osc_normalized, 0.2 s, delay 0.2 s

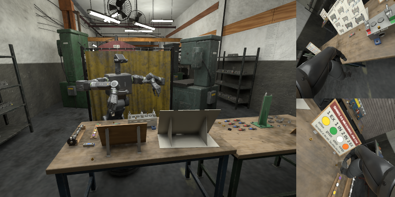R 569 -284 202, -7 -25 -97, 95 -32 1, 14, tips 15 26 124, 15 65 125, 6 45 63, -10 43 56, -22 42 51. L 402 270 226, 0 17 -99, -100 0 0, 25, tips 15 -19 125, 15 -74 126, 7 -44 74, -10 -40 66, -22 -39 60. Base. Camera 1598 -623 590, -81 53 -26, 55 84 -1

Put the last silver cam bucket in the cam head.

[-0.087, 0.351, -0.013, 0.011, -0.003, -0.046, 1.00, 0.000, 0.000, 0.000, 0.000, 0.000, 0.000, 0.000, 0.000, 0.000, 0.000, 0.000, 0.000, 0.000, 0.000, 0.000, -0.001, 0.003, 0.000, 0.000, 0.000, 0.000, 0.48, 0.000, 0.000, 0.000, 0.000, 0.000, 0.000, 0.000, 0.000, 0.000, 0.000, 0.000, 0.000, 0.000, 0.000, 0.000, 0.000, 0.000, 0.000]
